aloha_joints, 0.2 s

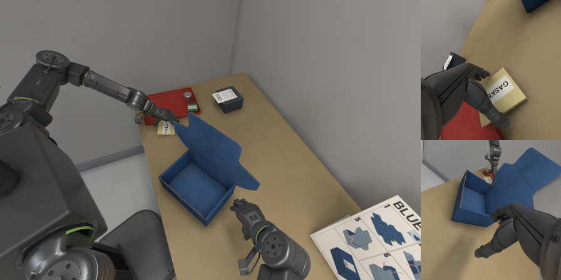R joints 88 90 -90 114 122 -61 -55, 403 -320 981, 2 7 -100, 35 94 7, 74, tips 13 -4 104, 18 83 106, 4 83 105, -11 83 102, -23 82 89. L joints 93 64 -122 112 55 -29 26, 495 242 842, 7 9 -99, -77 64 0, 81, tips 12 17 100, 17 -92 103, 3 -95 102, -11 -96 99, -23 -93 82. Torso joints 705. Base. Camera 242 -348 1571, 40 42 -81, 75 -66 2
[1.629, 1.119, -2.128, 1.956, 0.966, -0.508, 0.448, 1.00, 0.012, 0.017, 0.100, 0.017, -0.092, 0.103, 0.003, -0.095, 0.102, -0.011, -0.096, 0.099, -0.023, -0.093, 0.082, 1.534, 1.576, -1.579, 1.989, 2.130, -1.066, -0.964, 0.91, 0.013, -0.004, 0.104, 0.018, 0.083, 0.106, 0.004, 0.083, 0.105, -0.011, 0.083, 0.102, -0.023, 0.082, 0.089, 0.705, 0.000, 0.000, 0.000]

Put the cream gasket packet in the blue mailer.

[1.587, 1.108, -2.120, 1.936, 0.920, -0.488, 0.476, 1.00, 0.012, 0.017, 0.100, 0.017, -0.096, 0.101, 0.003, -0.096, 0.102, -0.010, -0.096, 0.099, -0.023, -0.094, 0.081, 1.534, 1.576, -1.579, 1.988, 2.130, -1.066, -0.964, 0.92, 0.013, -0.004, 0.104, 0.018, 0.083, 0.106, 0.004, 0.083, 0.105, -0.011, 0.082, 0.102, -0.024, 0.083, 0.088, 0.705, 0.000, 0.000, 0.000]
